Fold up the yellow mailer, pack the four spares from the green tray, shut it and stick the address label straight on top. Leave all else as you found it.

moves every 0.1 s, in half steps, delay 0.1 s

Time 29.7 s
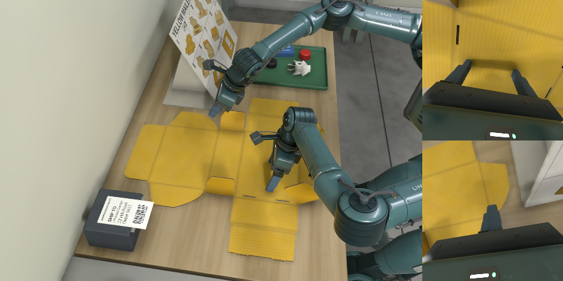C546 R500715483458591508518500598000e584651521 L539727437479598504519500598090e566665361

R497504500
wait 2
R510510495500498500500
R522516490500496500500
R526508491
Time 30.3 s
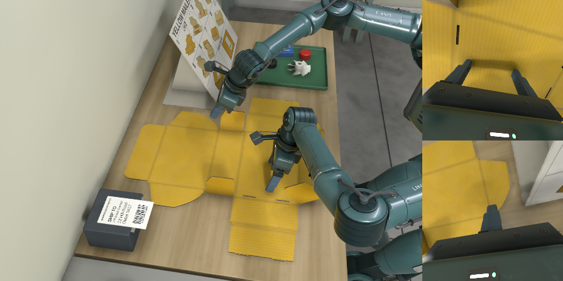C546 R502716482458591507517500599000e584651523 L539727437479598504519500598090e566665361

R525496493
R529486494500500500500
R536478492501500501500
R541478491501500501500e515464519
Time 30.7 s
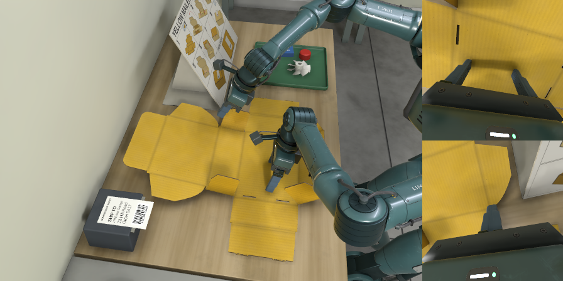C546 R508712481456589507517500599000e586646527 L539727437479598504519500598090e566665361

R543480490501500501500 L500526497
R548482489500500500500
R552492490500500500500
R553500488500500500500
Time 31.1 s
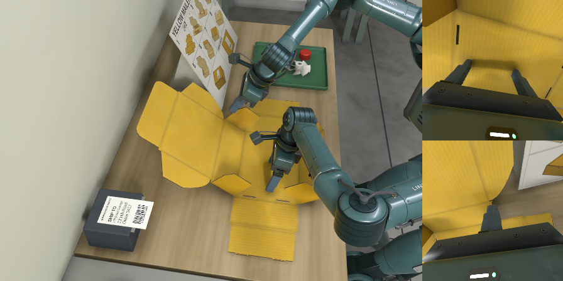C546 R517706479452587508517500599000e590639531 L539727437479598504519500598090e566665361

R555508490500500500500
R552516490500500500500
R549522493501500501500
R546528493
